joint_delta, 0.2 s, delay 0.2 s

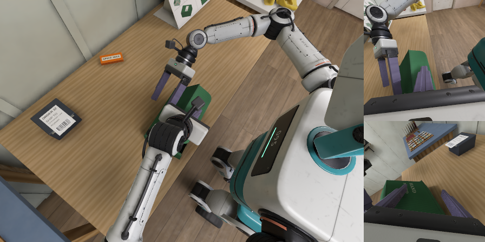R joints 90 39 -96 91 136 -46 -19, 504 10 148, 0 82 -57, 75 -38 -54, 116. L joints 94 47 -82 123 109 -53 -16, 363 -14 205, 0 -71 -70, -100 0 0, 0. Torso joints 285. Base. Camera 299 260 743, 15 -37 -92, -82 -56 9

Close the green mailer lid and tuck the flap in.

R478499492505507522540500 L487509489527474514515500 B500500500
